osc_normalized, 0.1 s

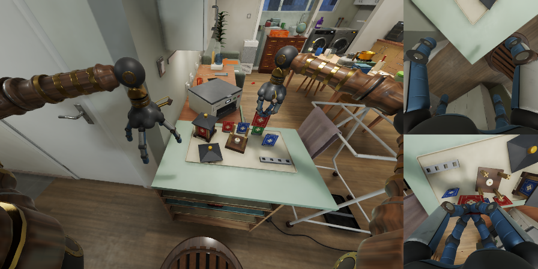R 746 -311 285, 4 -1 -100, 87 49 2, 2, tips 0 -11 177, 11 -1 177, 0 11 178, -11 1 178. L 515 232 297, 0 0 -100, 0 -100 0, 195, tips 0 110 179, 110 0 179, 0 -110 179, -110 0 179. Base. Camera 118 4 730, 71 3 -71, 5 -100 0

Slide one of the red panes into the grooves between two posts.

[-0.035, 0.128, 0.059, -0.001, 0.008, -0.025, 1.00, 0.000, 0.000, 0.000, 0.000, 0.000, 0.000, 0.000, 0.000, 0.000, 0.000, 0.000, 0.000, 0.000, 0.000, 0.000, 0.000, 0.000, 0.000, -1.00, 0.000, 0.000, 0.000, 0.000, 0.000, 0.000, 0.000, 0.000, 0.000, 0.000, 0.000, 0.000, 0.000, 0.000, 0.000]
